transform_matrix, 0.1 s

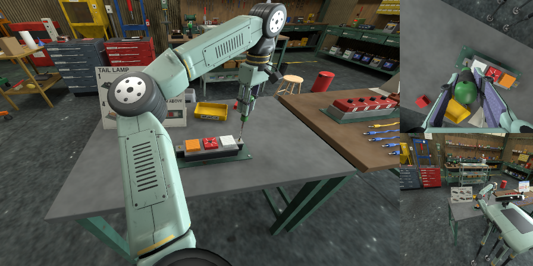R 690 -228 218, 1 -2 -100, -46 89 -2, 31. Base. Head -7 40. Camera 240 -9 496, 76 -9 -64, -11 -99 0
matrix: -0.890 -0.456 0.008 0.690 -0.456 0.890 -0.015 -0.228 0.000 -0.017 -1.000 0.218; gripper: 0.031
base: 0.000 0.000 0.000
head: -0.115 0.700

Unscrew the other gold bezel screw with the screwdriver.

matrix: -0.521 -0.854 0.015 0.691 -0.854 0.521 -0.009 -0.229 0.000 -0.017 -1.000 0.215; gripper: 0.027
